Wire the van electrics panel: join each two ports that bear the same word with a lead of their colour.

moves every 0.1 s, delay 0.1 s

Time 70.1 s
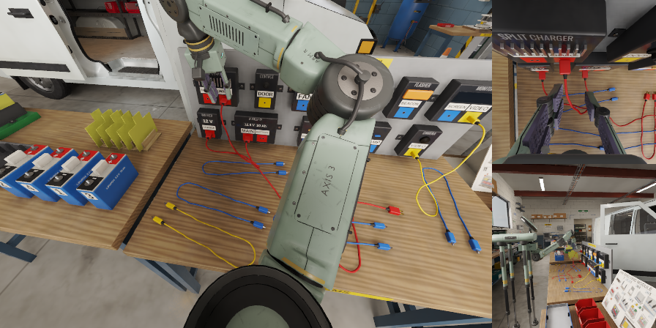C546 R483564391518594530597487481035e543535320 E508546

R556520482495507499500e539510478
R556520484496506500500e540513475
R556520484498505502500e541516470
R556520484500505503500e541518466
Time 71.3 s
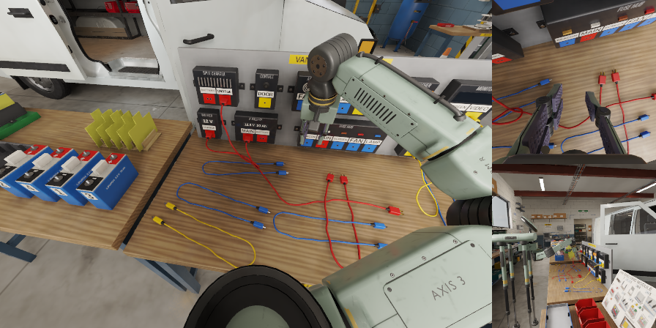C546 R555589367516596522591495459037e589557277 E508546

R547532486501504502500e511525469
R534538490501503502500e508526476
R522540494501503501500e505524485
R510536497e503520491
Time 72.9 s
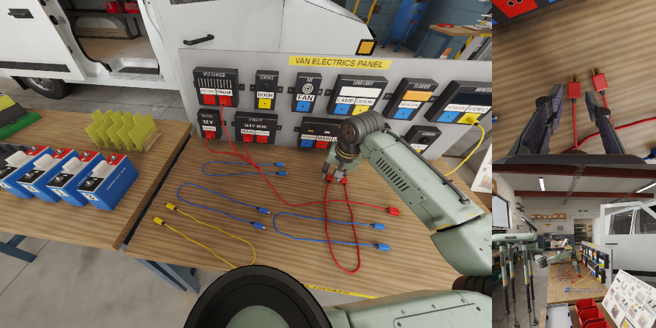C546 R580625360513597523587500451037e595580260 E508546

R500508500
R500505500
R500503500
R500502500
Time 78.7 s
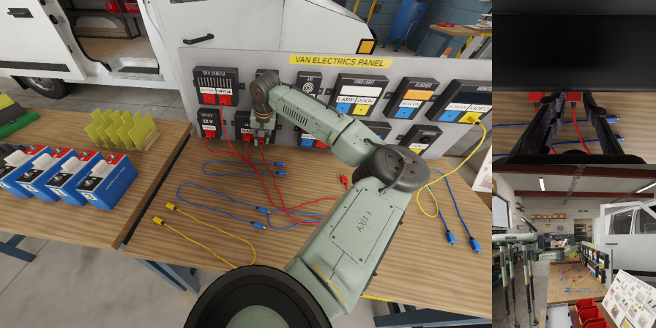C546 R519615398504596527599500486032e572569311 E508546

R500498499500500500503
R499488495
R499477487
R500473473500504500500
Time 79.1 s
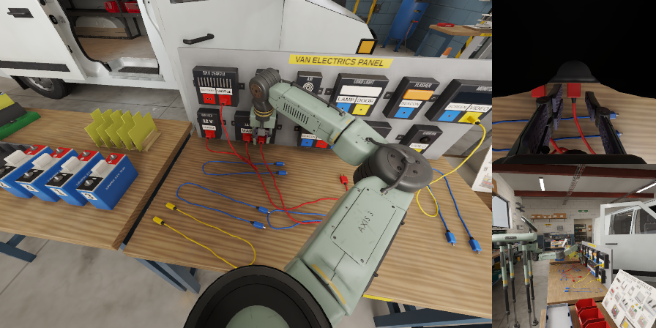C546 R518613397504596526599500485036e572568311 E508546

R504476461500508500500e515483477
R522484459500513500500
R540491460499518500500
R551497464499521500500
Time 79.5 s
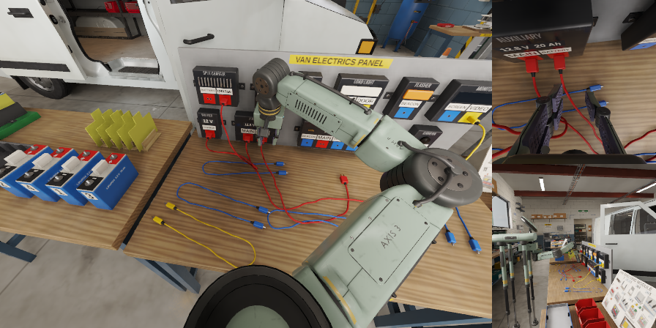C546 R525602380508596527596500471036e578562302 E508546

R554499468499524500500e522498457
R555501470499526500500e518496458
R555501470499527500500e515498460
R555500471499528500500e512498462
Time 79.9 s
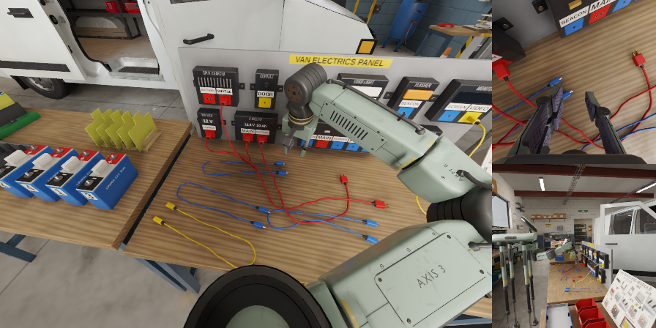C546 R548602366516596522579500439036e588562283 E508546

R554500472499529500500e509494463
R552500473499528500500e504482463
R553500473499528500500e502482465
R552500473500528500500e502493470
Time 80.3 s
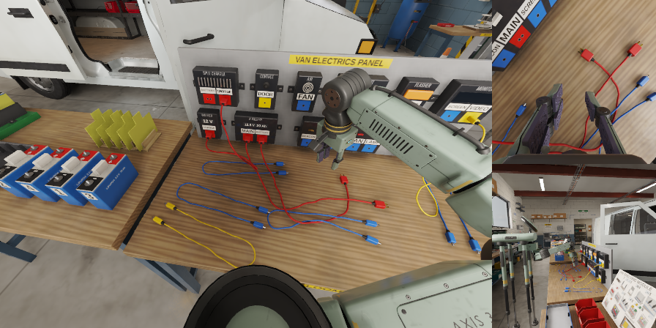C546 R571602354523596512546500411036e592558266 E508546

R553500473500528500500e502498473
R555500472499527500500e501498475
R553500472499524500500e500499478
R555502472500523499500e500501479
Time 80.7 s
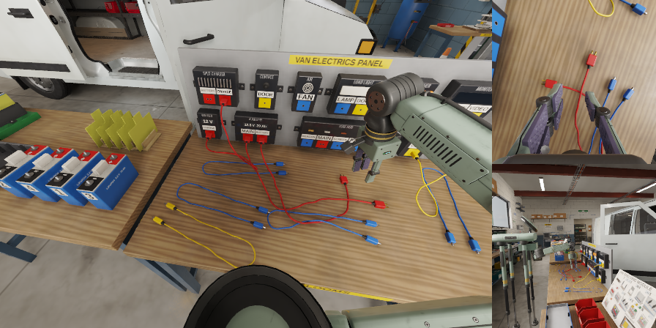C546 R595602342525597502506500400036e593556254 E508546

R552506474500521499500e501505482
R546516477500518500500e502509487
R535526482500514500500e502512490
R518528490500508499500
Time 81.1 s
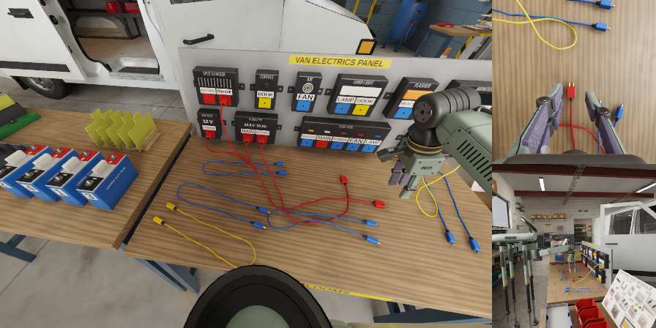C546 R616607331524597494477500403036e593559246 E508546

R507525497500504499500
R500515501
R499505501
hold
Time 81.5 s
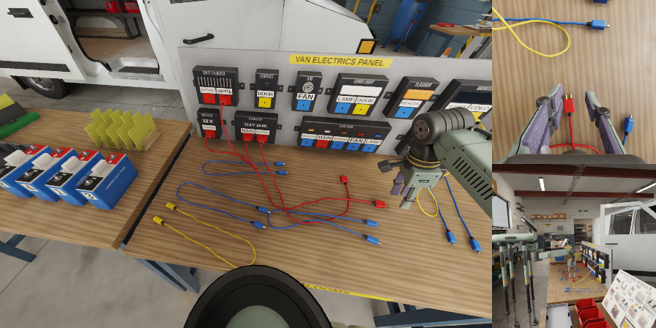C546 R619615329525597493471500404036e594563244 E508546

hold
hold
R490503506500498500500
R481508512500496500500
R479515514500495500500
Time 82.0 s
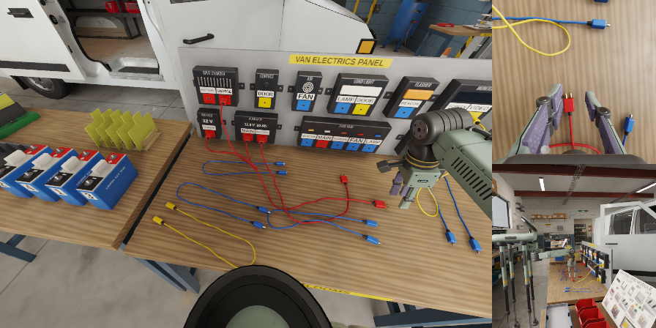C546 R618615330525597493472500404036e594564245 E508546

R483521511500494500500e501505507
R490522507e501506504
R497518502
R499514500
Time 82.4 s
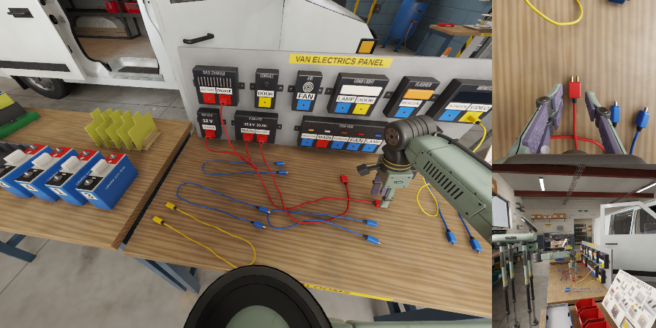C546 R611623335526597495479500402036e595566248 E508546

R500508499
R500505499
hold
hold
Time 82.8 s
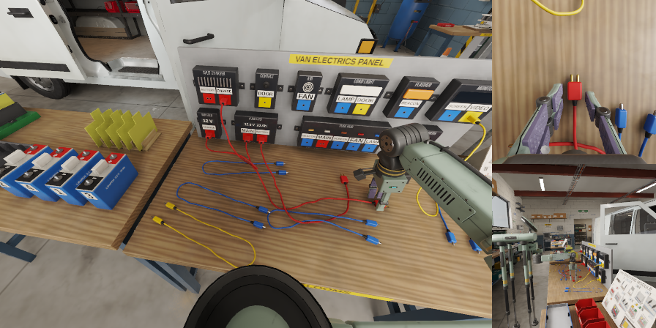C546 R610628335525597495479500402036e595569248 E508546

R500500500500500500464
hold
hold
hold
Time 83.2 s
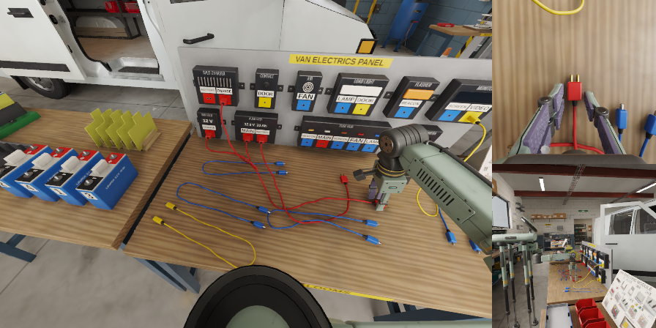C546 R610628335525597495479500402030e595569248 E508546

hold
hold
hold
hold
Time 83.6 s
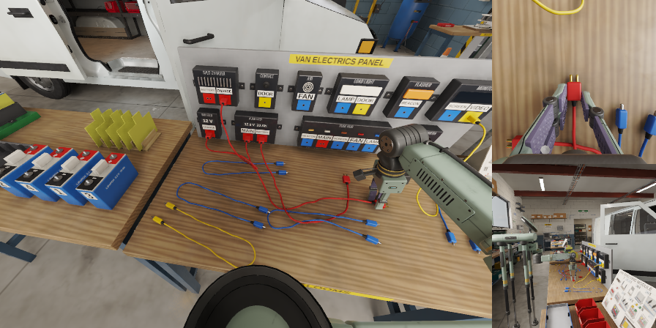C546 R610628335525597495479500402022e595569248 E508546

hold
hold
hold
hold
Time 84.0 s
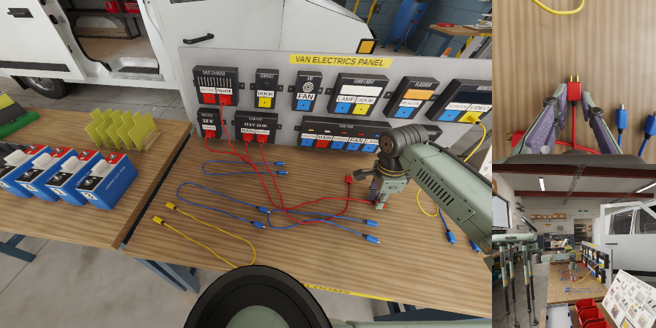C546 R610628335525597495479500402022e595569248 E508546

hold
hold
hold
hold
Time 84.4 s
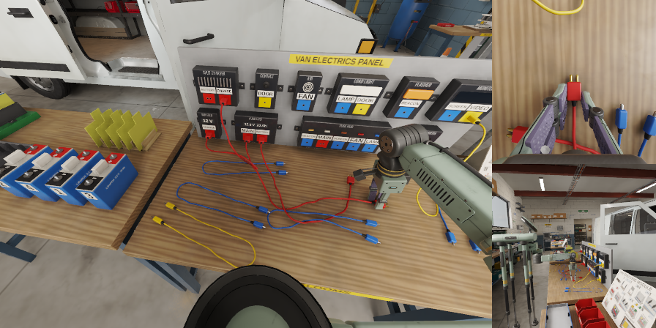C546 R610628335525597495479500402022e595569248 E508546

hold
hold
hold
hold
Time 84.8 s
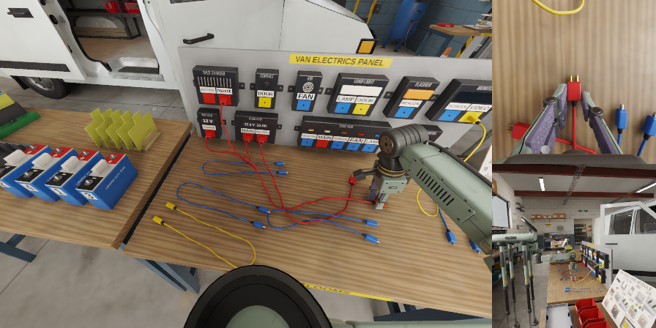C546 R610628335525597495479500402022e595569248 E508546

R497489501500498500500
R492477503500496500500
R483471505500489500500
R475470507499480500500e498485498
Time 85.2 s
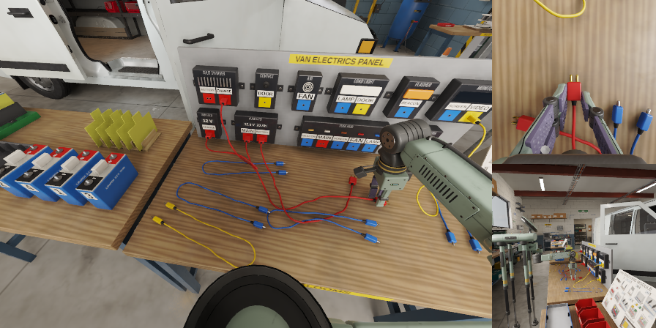C546 R609623335525597496482500402022e595567248 E508546

R470471512499473500500e498485500
R469474517500469500500e498489505
R471480523500467501500e499495509
R474484527500465501500e500499514
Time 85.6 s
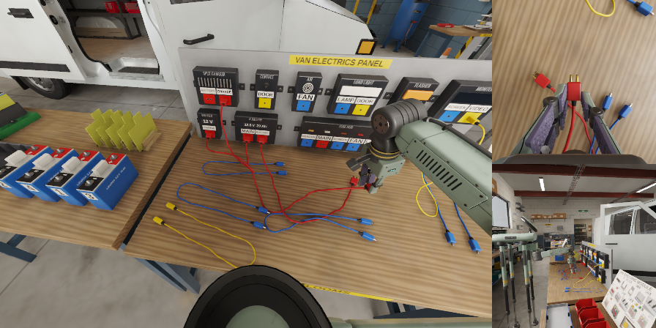C546 R597611341526596505519500402022e594562248 E508546

R478489529500466500500e500501518
R480492531500466500500e500504520
R481493535500465501500e500507524
R482494536500465501500e499507527
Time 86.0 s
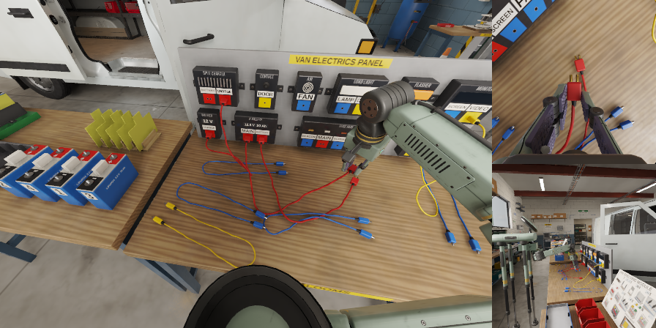C546 R588606351521597515561500420022e594562256 E508546

R482497539500466500500e497505531
R483502539501469499500e496507531
R489513536501473500500e496513530
R496523529500480500500e497517523
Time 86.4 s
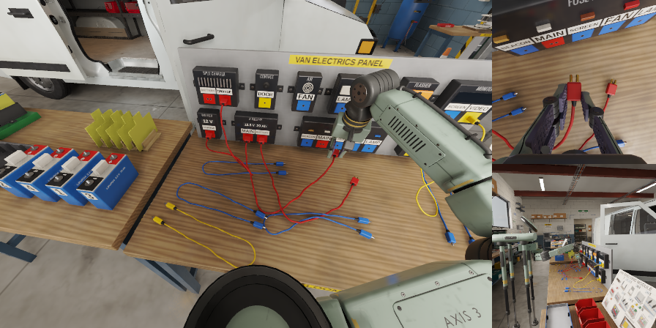C546 R578604370508597523594500466022e593564269 E508546

R500525520500488500500e498515515
R501521511
R502511505
hold
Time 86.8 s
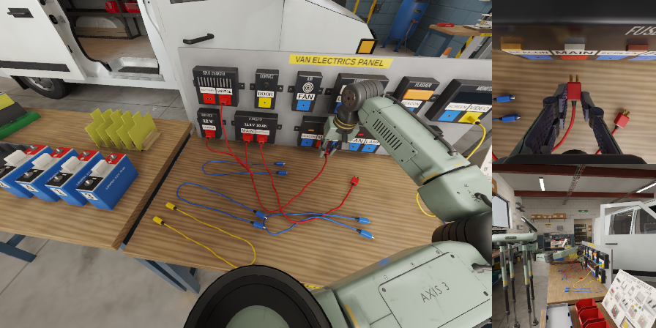C546 R578614379503597524599500486022e591571277 E508546

R500500500
hold
R500500500
R501500505
R501499511501500500500
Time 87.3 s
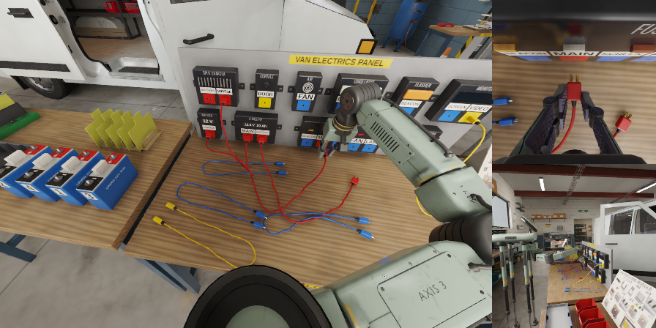C546 R578615380504597524599500485022e591571277 E508546

R502499512
R502499510
R501500509
R501500508
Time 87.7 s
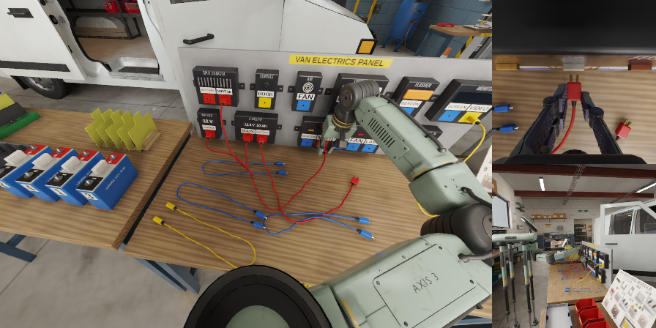C546 R578615384503597525599500486022e590571281 E508546

R502500507
R501500508501499499500
R501500510502500499500
R502500510503500500500
